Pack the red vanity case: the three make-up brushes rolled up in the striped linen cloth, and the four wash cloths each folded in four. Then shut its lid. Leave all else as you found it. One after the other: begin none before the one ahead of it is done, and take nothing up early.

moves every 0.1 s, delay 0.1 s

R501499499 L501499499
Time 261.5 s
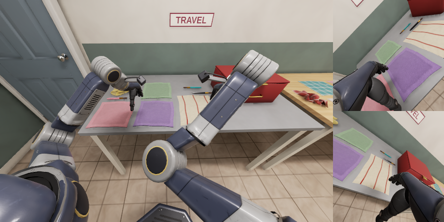C543 R556582340500600500520500598096t515488623i521606624m504606625r487607622l472604602e503575279 L466592363500600500480500402096t515512623i521394624m504394625r487393622l472396602e407587303 E512543

hold
R504497501502501500500
R508494504504502499500e507504506
R513490508506503499500e510508509
R517486512508504498500e514509512
R521481514511505497500e518510514
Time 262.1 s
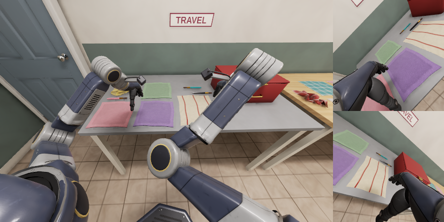C543 R560578343502600507524493597096t515488623i521606624m504606625r487607622l472604602e506577281 L466592363500600500480500402096t515512623i521394624m504394625r487393622l472396602e407587303 E512543

R524478516513506497500e523514516
R526475517514506496500e528516517
R527473517515506495500e533518517
R526472517516505495500e536519516
R523471518516503495500e541519515
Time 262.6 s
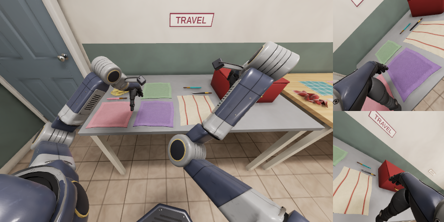C543 R575563355513593534533464587096t515488623i521606624m504606625r487607622l472604602e524586291 L466592363500600500480500402096t515512623i521394624m504394625r487393622l472396602e407587303 E512543

R518469519516501495500e546518514
R510469519515498495500e548516511
R498471519513495495500e545514507
R486474518511493496500e543509505
R477479518508491497500e540506503
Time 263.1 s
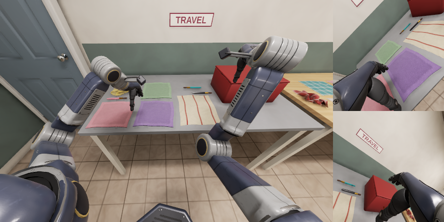C543 R577546367519580557524440576096t515488623i521606624m504606625r487607622l472604602e549593297 L466592363500600500480500402096t515512623i521394624m504394625r487393622l472396602e407587303 E512543

R471486518505490498500e538501502
R468493517503490498500e536498501
R468502515500491499500e534496500
R470512514496491499500e534494499
R475521513494492500500e533494497
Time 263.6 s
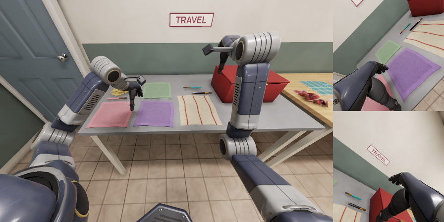C543 R561545377512578561509437577096t515488623i521606624m504606625r487607622l472604602e565592297 L466592362500600500480500402096t515512623i521394624m504394625r487393622l472396602e407587303 E512543

R482529511492495501500e532494495
R488535509490497501500e531493494
R494540508489498502500e529492494
R500542506488500503500e527495492
R506543503488502503500e524494492
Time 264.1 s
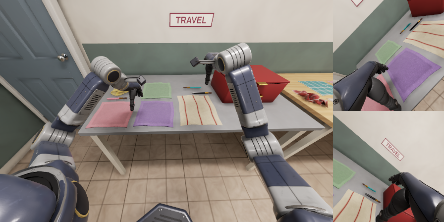C543 R554567383507589544505455589096t515488623i521606624m504606625r487607622l472604602e585588294 L466592362500600500480500402096t515512623i521394624m504394625r487393622l472396602e407587303 E512543

R510542500488503503500e522494492
R513540499489504503500e520494492
R514536498490505503500e518494492
R514531496491505502500e515494493
R513526495493504502500e512496494
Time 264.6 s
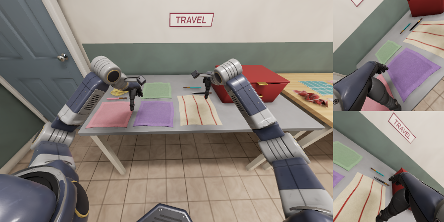C543 R560589382505597525515475596096t515488623i521606624m504606625r487607622l472604602e596585289 L466592362500600500480500402096t515512623i521394624m504394625r487393622l472396602e407587303 E512543

R512521496494504502500e509497495
R510516497495503502500e506497497
R506510497497502501500e504498498
R503504498
hold
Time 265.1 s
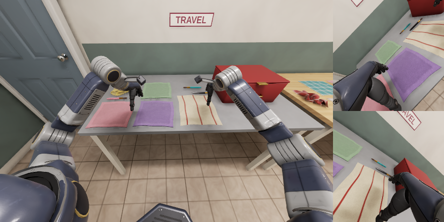C543 R565597380503598517520483596096t515488623i521606624m504606625r487607622l472604602e599584287 L466592362500600500480500402096t515512623i521394624m504394625r487393622l472396602e407586303 E512543

hold
hold
hold
R500498498
hold
R500499498
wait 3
B505497502
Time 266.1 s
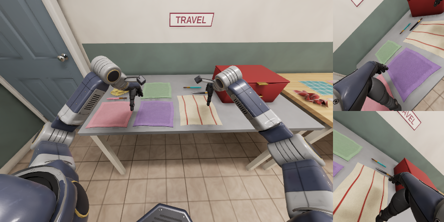C543 R564597380503598517520483596096t515488623i521606624m504606625r487607622l472604602e599584287 L466592362500600500480500402096t515512623i521394624m504394625r487393622l472396602e407586303 E512543

B513493506
B522488511
B531483515
B538479519
B544477522
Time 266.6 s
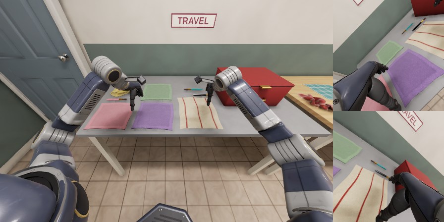C543 R565597381504598517520482596096t515488623i521606624m504606625r487607622l472604602e601584291 L466592363500600500480500402096t515512623i521394624m504394625r487393622l472396602e408587305 E512543

L500499498 B549475524
B552473525
B553472526
B552472525
B550473524
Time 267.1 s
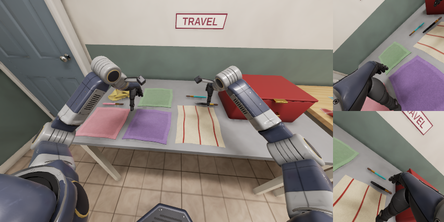C543 R564597380503598517520483596096t515488623i521606624m504606625r487607622l472604602e601584291 L466592362500600500480500402096t515512623i521394624m504394625r487393622l472396602e408587304 E512543

B547475523
B543478521
B536481518
B528485514
B519489510
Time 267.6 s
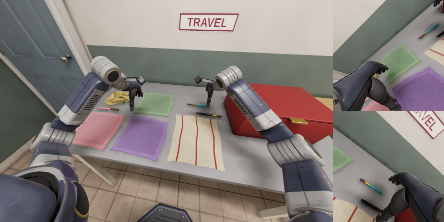C543 R564597380503599517520483596096t515488623i521606624m504606625r487607622l472604602e600584288 L465592362500600500480500402096t515512623i521394624m504394625r487393622l472396602e406586302 E512543

B510494505
hold
hold
hold
hold
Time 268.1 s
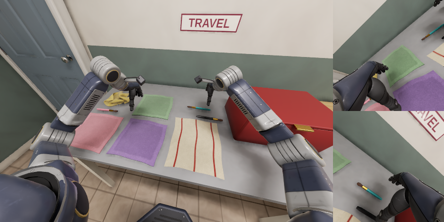C543 R564596380504598517520482596096t515488623i521606624m504606625r487607622l472604602e600584287 L465591362500600500480500402096t515512623i521394624m504394625r487393622l472396602e407586303 E512543

hold
hold
hold
hold
R501500498t500507501i500493501m500492500r500493500l500495503 L492500502t500493501i500507501m500508500r500508500l500505503
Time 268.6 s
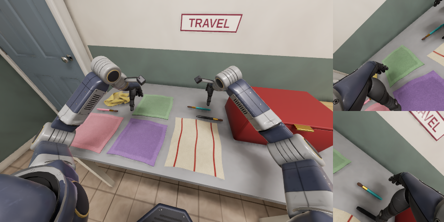C543 R564597380503598517520483596096t515488623i521606624m504606625r487607622l472604602e599584287 L466592362500600500480500402096t515512623i521394624m504394625r487393622l472396602e407586303 E512543

R502502498499500500500t500512501i500488501m500488500r500488500l500491505 L484501506t500489501i500512501m500512500r500512500l500509505
R503504498498500500500t500512501i500487501m500488500r500488500 L476503508t500488501i500513501m500512500r500512500
R504505497498501501500t500512500i500488500m500488500r500488500l501490504 L470504510500499500500t500487500i500512500m500512500r500512500l501510504
R504506497498501501500t500512500i500489500m500488500r500488500l501490503 L468505511t500488500i500511500m500512500r500512500l501510503
R504506497t500513500i500489500m500488500r500488500l501491502 L469507512t500487500i500511500m500512500r500512500l500509502e491503489
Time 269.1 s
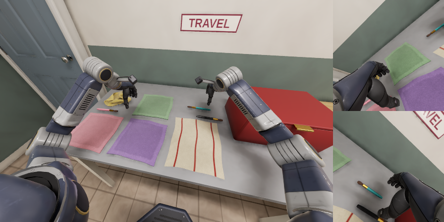C543 R566599379503599514521485597072t515503624i521589626m504591625r488591622l472593608e600585287 L454593367500600500480500402072t515497624i521411626m504409625r488409622l472407608e403589298 E512543

R504507496498500500500t500513500i500489500m500488500r500488500l500487501 L470508512t500487500i500511500m500512500r500512500l500513501
R504508496498501500500t500511500i500488500m500488500r500488500l500488500 L471508512500499500500t500489500i500511500m500512500r500512500l500512500
R504508497498501501500t500510500i500490500m500489500r500489500l500489500 L471509512t500490500i500510500m500511500r500511500l500511500
R504509497498500501500t500503500i500494500m500495500r500495500l500496500 L471510511t500497500i500506500m500505500r500505500l500504500
R504509496498500500500t500502500i500497500m500496500r500497500l500497500 L473511511501499500500t500498500i500504500m500503500r500503500l500503500
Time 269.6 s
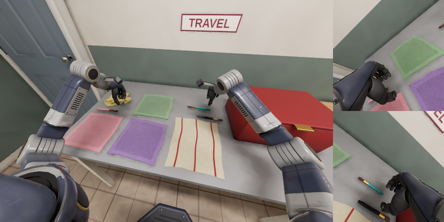C543 R568603378502599511522489597037t515520624i521572626m504573625r488573622l473575609e600587286 L437598374500600499481499402037t515480624i521427626m504428625r488427622l472425609e399591293 E512543

R504510496498501500500t500499500m500499500 L474511512t500501500i500501500
R504510497498501501500t500506499i500495499m500497499 L473511512t500494499i500505499m500503499e498500497
R504510497498500501500t500503500i500499500m500499500r500499500 L474512511t500497500i500501500m500501500e497498497
R504511496498500500500t500506499i500497499m500498499 L475512511501499501500t500494499i500503499m500502499
R504511496498501500500t500499500i500502500m500501500 L475513512t500501500i500498500m500499500
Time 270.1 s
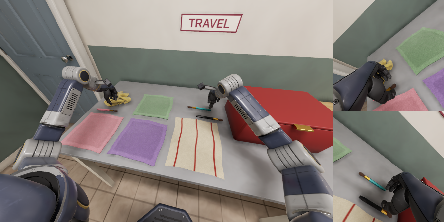C543 R569609376501600506523493597030t515524624i521568625m504570625r488571622l473573609e601590284 L422606382501600500482500402030t515476624i521432625m504430625r488429622l472427609e398592291 E512543

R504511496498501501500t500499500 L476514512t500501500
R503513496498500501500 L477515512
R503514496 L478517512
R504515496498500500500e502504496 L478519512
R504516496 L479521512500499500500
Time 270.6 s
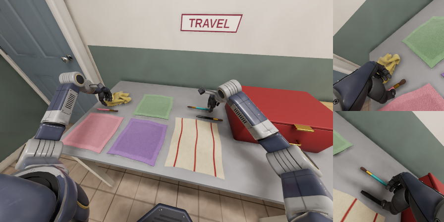C543 R571617375501600503523497597032t515524624i521570625m504570625r488571622l473573609e602593282 L408615389500600500483500402031t515476624i521430625m504429625r488429622l472427609e400593292 E512543

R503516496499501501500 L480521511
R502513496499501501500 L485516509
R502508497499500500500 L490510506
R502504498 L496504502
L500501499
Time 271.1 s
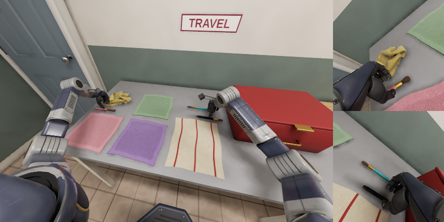C543 R572624373500600500524500597032t515524624i521570625m504570625r488571622l473573609e602596280 L400624394501600500483500401032t515476624i521430625m504429625r488429622l472427609e402593295 E512543

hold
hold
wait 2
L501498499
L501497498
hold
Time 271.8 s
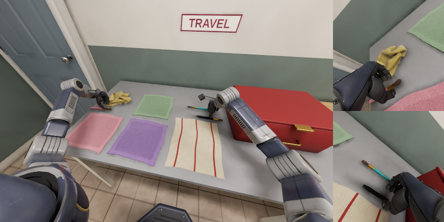C543 R572624373500600500524500597032t515524624i521570625m504570625r488571622l473573609e602596280 L400624394500600500483500401032t515476624i521430625m504429625r488429622l472427609e402593295 E512543

hold
hold
L496499501
L490499503
R501501500 L485500504
R501502500 L483501505
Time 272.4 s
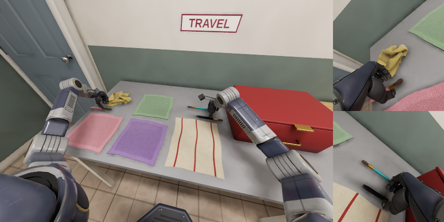C543 R572624373500600500524500597032t515524624i521570625m504570625r488571622l473573609e602596280 L396624396500600500483500401032t515476624i521430625m504429625r488429622l472427609e402591296 E512543

R501503499 L484503505
R501505499499499500500 L487504504
R501509499 L490508502
R500511499 L492510502
R500511499 L495511501
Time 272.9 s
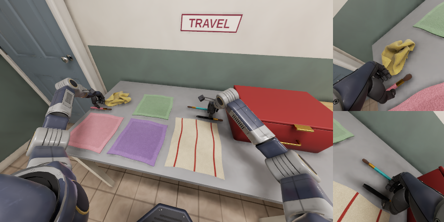C543 R573627374500600499523501597032t515524624i521570625m504570625r488571622l473573609e601597280 L389627398501600500483500401032t515476624i521430625m504429625r488429622l472427609e404588300 E512543

R501509499 L498508500
R501505498 L500505498
hold
hold
hold
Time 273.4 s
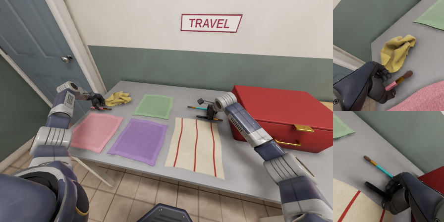C543 R573631374500600499523501597032t515524624i521570625m504570625r488571622l473573609e601599279 L387631399500600500483500401032t515476624i521430625m504429625r488429622l472427609e405588301 E512543

hold
R501501500 L501500499
R501503500 L501502499
R500504499501500501500 L501503499500499501500
R500504499 L501503499
R501503499 L500503499
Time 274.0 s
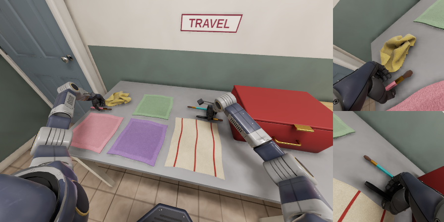C543 R572633374499600500523500597032t515524624i521570625m504570625r488571622l473573609e601600279 L387633399499600500484500401032t515476624i521430625m504429625r488429622l472427609e405589300 E512543

R501503499 L501503498
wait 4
Li500499501
R501501499 Lt500501501
Rt500499501
Ri500501501
hold
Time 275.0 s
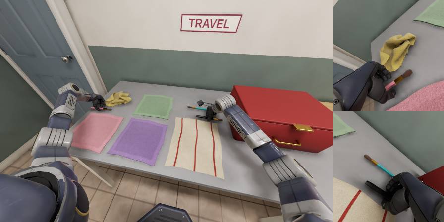C543 R573634374499600500523500597032t515524625i521570626m504570625r488571622l473573609e600600279 L387633399499600500484500401032t515477625i521430626m504429625r488429622l472427609e406589301 E512543

Li501499500
Rt499505500i500495500m500497501r500496500l500496500 Lt500494500i500505500m500503501r500504500l500504500
R501501499t500506500i500493500m500496501r500495500l500495500 L501501499i500506500m500504501r500505500l500505500
Rt500507499m500495500r500495500 L501500499t500493499m500505500r500505500l500505500
Rt500507499i500493499m500494499r500495500l500495500 Lt500493499i500507499m500506499r500505500l500505500
Ri500493500m500494500r500495500l500495500 Li500507500m500506500r500505500l500505500
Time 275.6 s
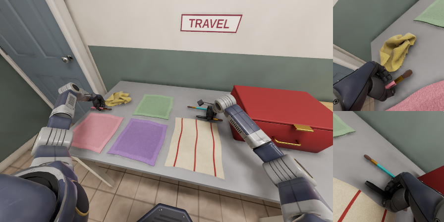C543 R573634374499600500523500597020t515530624i521564626m504565625r488565622l473568609e600600279 L387633399499600500484500401020t515470624i521436626m504435625r488434622l472432609e406589301 E512543

Ri500493500m500495500r500495500l500495500 Lm500505500r500505500l500505500
Rt500503500i500494500m500495500r500495500l500495500 Lt500497500i500505500m500505500r500505500l500505500
Rt500501500i500492499m500495500r500495500l500495500 Lt500496500i500507499m500505500r500505500l500505500
Rt500499500i500498499m500495500r500495500l500495500 Lt500501500i500502499m500505500r500505500l500505500
Rt500503499i500496498m500500499r500493500l500493500 Lt500497499i500504499m500500499r500507500l500506500
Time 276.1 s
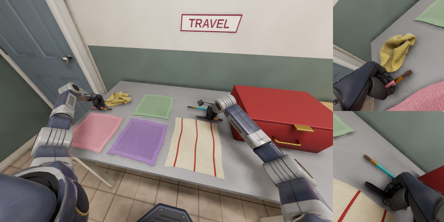C543 R573634374499600501523500597012t515530625i521557626m504558626r488558622l472560609e600600279 L387633399499600500484500401012t515469625i521442626m504442626r488442622l472440609e406589301 E512543

Rt501512497i499494498m500500499l500494500 Lt501489497i500506498m500501499
Rt502519494i499491497m500499498r500498499 Lt502482494i499508497m500501498r500502499
Rt502520494i499490497m500497499r500497499 Lt502481494i499509497m500503499r500503499
R501499499 L501498499t501481494i499510497m500504499l500501500
R500493499i500489496m500497499r501497499 L501490499t501483494i500511496
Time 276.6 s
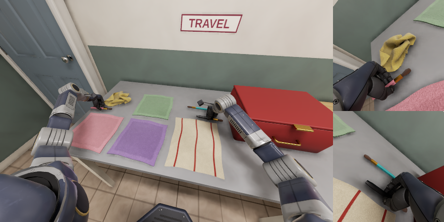C543 R573634374499600500523500597010t516533624i521558626m504558625r487555622l472554609e600600279 L387633399499600500484500401010t516467624i521442626m504442625r487445622l472445609e406589301 E512543

R499485498500501499500t501517494r501496498e502491504 L502481498
R496483495i499488495e503490504 L509475495i499513495r501504498e492494495
R493486492500500500500 L518474491500501499500
R488489489500499500500 L529477486
R484491487t500517494i500488496r500498499 L538482483500501500500
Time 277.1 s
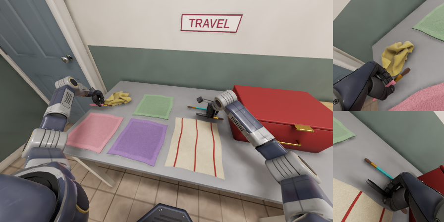C543 R569626371500600500523500597009t516533624i520558626m504557624r487554622l472554609e602597280 L395622395500600500483500401009t516467624i521442626m504443625r487446622l472445609e401589296 E512543

R483495487 L541487482t500483494i500512496r500502499
R483497487 L541490482
R483499487 L539493482e499510492
R484500488500499500500 L538495483500501500500e500508494
R484501488 L537496484e502508497
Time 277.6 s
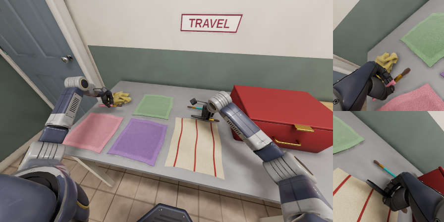C543 R560625365501600500522500597009t516533624i522558626m504557624r487555622l472554609e600599280 L417617386500600500483500402009t516467624i521442626m504443625r487446622l472445609e400597290 E512543

R485502487 L538496484e504508499
R485502488 L538496484e504507500
R486502489 L538497484499501499500t499483495m500503498e505506502
R487503489500499501500t499517494 L538497484e506505504
R489503490 L539498485500501500500e507504505
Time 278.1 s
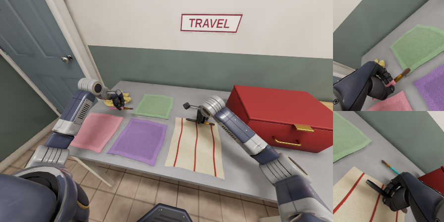C543 R551627359500600500521500598009t516533624i522558626m504557624r487555622l472554609e598602280 L437616378500600500482500402009t516467624i521442626m504443625r487445622l472445609e402600290 E512543

R492503492 L539498485
R493503494 L539498485500501500500
R495504495 L538500485
R496506496 L538501486500501500500
R496507496 L538501486e510501511
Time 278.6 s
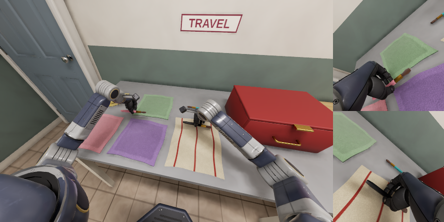C543 R547629356500600500521500598009t516533624i522557626m504557624r487555622l472554609e597604279 L459616370500600500480500402009t516467625i521442626m504443625r487445622l472445609e408603293 E512543

R497507497 L537501486e510499511
R499505498 L529501489500501500500
R500504498 L520501492
L510500496
hold
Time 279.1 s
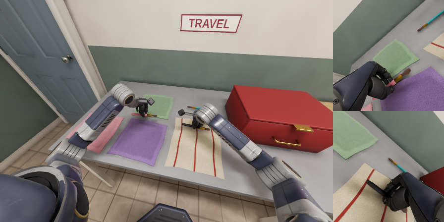C543 R546632355500600500521500598009t516533624i522557626m504557624r487555622l472554609e596605278 L472617365500600500479500402009t516467625i521442626m504443625r487445622l472445609e412604297 E512543

Rt498517494r501497499 Lt498483494r501503499
hold
hold
hold
L500500499
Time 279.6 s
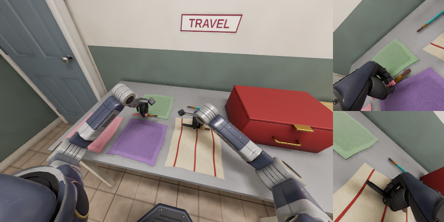C543 R546632355500600500521500598009t515533624i522557626m504557624r488556622l472554609e596605278 L472617365500600500479500402009t515467625i521442626m504442625r488445622l472445609e412604297 E512543

hold
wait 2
R501500499500499500500
R500501499500497499500 L500499499
R500501498500497500500
R500501498500497500500
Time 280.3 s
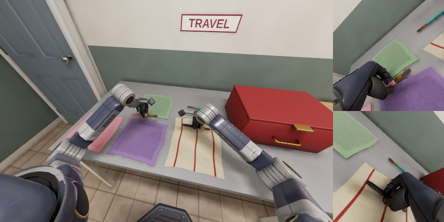C543 R546633355501600500518500598009t515533624i522557626m504557624r488556622l472554609e597606278 L472617365500600500479500402009t515467625i521442626m504442625r488445622l472445609e412604297 E512543

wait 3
Rt499508497i499494498m500499499r500498499
Rt499500500i500499500m500499500r500499500
Rt500499500i500502500m500502500r500502500l500502500
Rt500498500i500503500m500503500r500503500l500503500
Rt500497500i500504500m500505500r500505500l500505500
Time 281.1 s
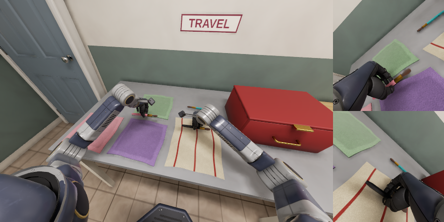C543 R546633355501600500517500599013t515531624i522559626m504558625r487557622l472555609e597606277 L472617365500600500479500402009t515467625i521442626m504442625r488445622l472445609e412604297 E512543

Rt500493500i500511500m500508501r500512500l500508500
Rt500495500i500509500r500509499l500512500
Rt500498500i500506499r500507499l500511500
Rm500502500l500508500
hold
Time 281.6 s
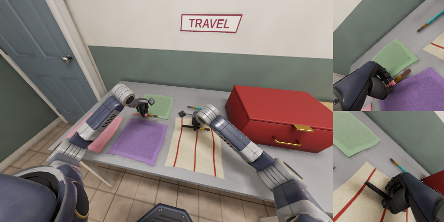C543 R546633355501600500517500599027t515525624i521568626m504567625r487568621l472568609e597606277 L472617365500600500479500402009t515467625i521442626m504442625r488445622l472445609e412604297 E512543

Rm500501500
Ri500499500
hold
hold
R501489499t500497500i500502500m500503500r500503500l500502500
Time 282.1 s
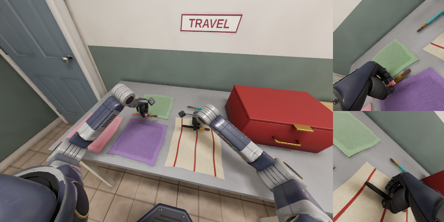C543 R546633355501600500517500599027t515526624i521568625m504568625r487568621l472571609e597606277 L472617365500600500479500402009t515467625i521442626m504442625r488445622l472445609e412604297 E512543

R501479500500501501500e502489508
R503476504501501500500r500502500e502486509
R507477509502501500500e501487508
R512481520503502500500e500486509
R516485530503502500500 L500500499
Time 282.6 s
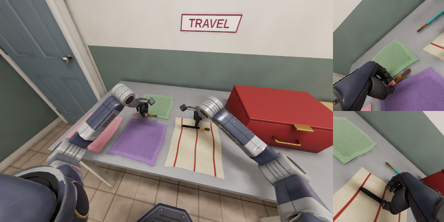C543 R549623359500600502518498598032t515523624i521570625m504571625r487571621l472572609e598599282 L472617365500600500479500402009t515467625i521442626m504442625r488445622l472445609e412604297 E512543

R519488536503501499500
R518492538504501499500
R516498538
R515503537503501500500
R514507536503502500500e488489512
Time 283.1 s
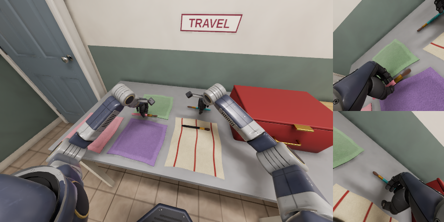C543 R558619380501600506521493598032t515523624i521570625m504571625r487571621l472572609e593592288 L472617365500600500479500402009t515467625i521442626m504442625r488445622l472445609e412604297 E512543

R513511535503502499500
R510515530
R507518523
R504519514502501500500
R502518506
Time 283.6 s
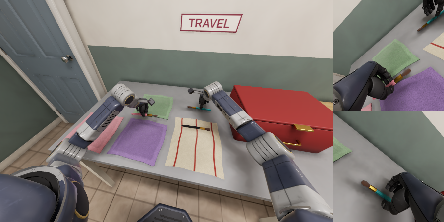C543 R564626396502600509523491597032t515523624i521570625m504571625r487571621l472572609e586589293 L472617365500600500479500402009t515467625i521442626m504442625r488445622l472445609e412604297 E512543

R501511501
hold
hold
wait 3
R500499499 Lt500483494m501503499
hold
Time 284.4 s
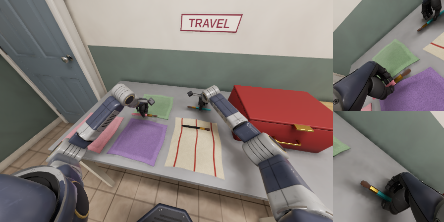C543 R564630397502599510523489597032t515523624i521570625m504571625r487571621l472572609e585591293 L472617365500600500479500402009t515467624i521442626m504442625r488445622l472445609e412604297 E512543

hold
R499500499499500500500
R498502499498500500500
R498503500498500501500
R499504500497500501500
R498504500497500500500
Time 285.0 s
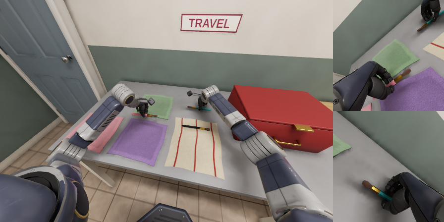C543 R563632398501600506523493597032t515523624i521570625m504571625r487571621l472572609e583590294 L472617365500600500479500402009t515467624i521442626m505442625r488445622l472445609e412604297 E512543

R498504500497500500500
R499503500498500501500
hold
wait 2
Rt500506500i500495500m500495500r500495500l500495500
hold
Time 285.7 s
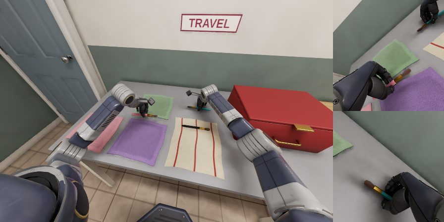C543 R562633398501600503523497597032t515523624i521570625m504571625r487571621l472572609e580588295 L472617365500600500479500402009t515467624i521442626m505442625r488445622l472445609e412604297 E512543

Rm500495500l500495500
Rt500505500i500495500m500495500r500495500l500494500
Rt500504500i500495500m500495500l500494500
Rt500504500i500495500m500495500r500495500l501494500
Rt500505500i500495500m500495500r500495500l501494500
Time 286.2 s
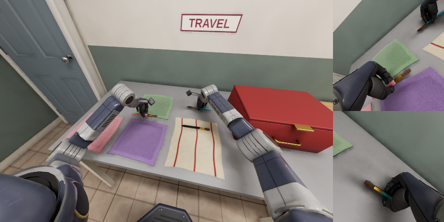C543 R562633398501600503523497597016t515531625i521562625m504562625r487563621l472563609e580588295 L472617365500600500479500402009t515467624i521442626m505442625r488445622l472445609e412604297 E512543

Rt500505500i500495500m500495500r500495500l500494500
Rt500501500m500494500r500495500l500494500
Rt501505498i499498499m500499499r500494500l500497500 Lr501504498
Rt501512496i499495498m500498498
Rt502519494i499493497m501498498
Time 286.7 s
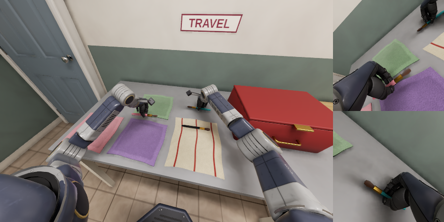C543 R562633398501600503523497597011t515532625i521558626m504558626r487556622l472555609e580588295 L472617365500600500479500402009t515467624i521442626m505442625r488445622l472445609e412604297 E512543

Rt501519494i500491497m501496498
Ri500490496r501497499l500499500
Rr501496498
hold
hold
